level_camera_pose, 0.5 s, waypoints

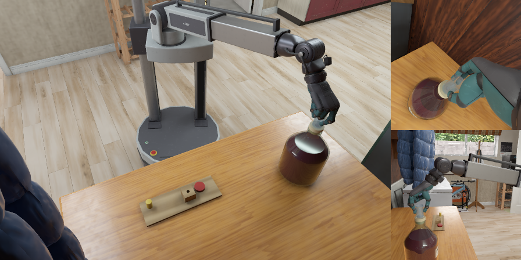R 415 632 674, 0 100 1, 48 1 -88, 26, tips 14 25 122, 24 67 123, 6 65 122, -8 29 65, -17 31 57. Camera 1694, 0 71 70, 100 1 0
R604658418500600501548501412026t500500500i500500500m500500500r500500500l500500500

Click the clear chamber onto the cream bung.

R604657418500600502548502412011t505535484i497482495m499484493r500500498l501500500
